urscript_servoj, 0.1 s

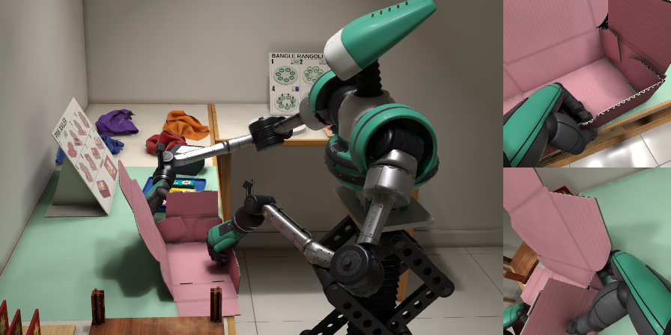R joints 50 41 -51 66 122 -62 8, 541 -131 882, -44 83 -33, 88 34 -32, 87, tips 15 -4 124, 21 99 125, 4 99 126, -12 99 122, -28 99 105. L joints 32 36 -57 120 25 -67 70, 399 -13 825, -15 -40 -90, -99 9 12, 0, tips 15 -34 123, 20 -47 124, 4 -47 123, -12 -46 120, -28 -49 109. Torso joints 268. Base. Camera 627 1631 1688, -17 -92 -35, -99 17 3
servoj([0.8773, 0.7222, -0.8959, 1.1485, 2.1318, -1.0826, 0.1409]) # right
rq_move(23) # right
set_thumb([0.015, -0.004, 0.124]) # right
set_index([0.021, 0.099, 0.125]) # right
set_middle([0.004, 0.099, 0.126]) # right
set_ring([-0.012, 0.099, 0.122]) # right
set_little([-0.028, 0.099, 0.105]) # right
servoj([0.5512, 0.6329, -0.9964, 2.0947, 0.4398, -1.1611, 1.2242]) # left
rq_move(255) # left
set_thumb([0.015, -0.034, 0.123]) # left
set_index([0.020, -0.047, 0.124]) # left
set_middle([0.004, -0.047, 0.123]) # left
set_ring([-0.012, -0.046, 0.120]) # left
set_little([-0.028, -0.049, 0.109]) # left
set_torso([0.268])
set_base([0.000, 0.000, 0.0000])

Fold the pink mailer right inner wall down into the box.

servoj([0.8061, 0.8024, -0.8822, 1.3050, 2.1340, -1.0006, 0.1779]) # right
rq_move(22) # right
set_thumb([0.016, -0.004, 0.124]) # right
set_index([0.022, 0.099, 0.125]) # right
set_middle([0.003, 0.099, 0.126]) # right
servoj([0.5635, 0.6212, -0.9937, 2.0651, 0.4956, -1.1787, 1.2094]) # left
rq_move(254) # left
set_thumb([0.017, -0.064, 0.109]) # left
set_index([0.019, -0.033, 0.117]) # left
set_middle([0.005, -0.036, 0.116]) # left
set_ring([-0.012, -0.044, 0.119]) # left
set_little([-0.028, -0.050, 0.109]) # left
set_base([0.000, 0.000, 0.0002])
